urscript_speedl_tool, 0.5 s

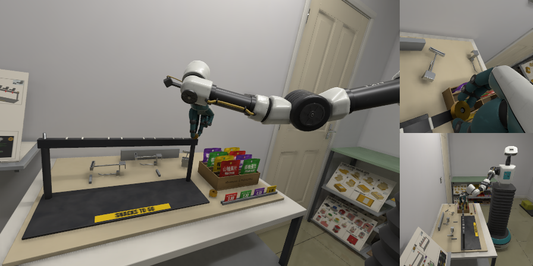R 6 165 659, 0 100 0, 33 0 95, 24, tips 16 27 124, 25 67 125, 6 66 125, -10 41 57, -22 41 52. Base. Camera 1230, 3 24 97, 99 -14 0

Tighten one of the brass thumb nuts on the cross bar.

speedl(in_tool([-0.001, 0.000, -0.001, 0.00, 0.00, 0.05]), a=5)
rq_move(165)
set_thumb([-0.002, -0.011, 0.001])
set_index([-0.001, 0.007, 0.000])
set_middle([0.000, 0.007, 0.000])
set_ring([0.000, 0.001, 0.009])
set_little([0.001, -0.002, 0.008])
set_base([0.000, 0.000, 0.000])
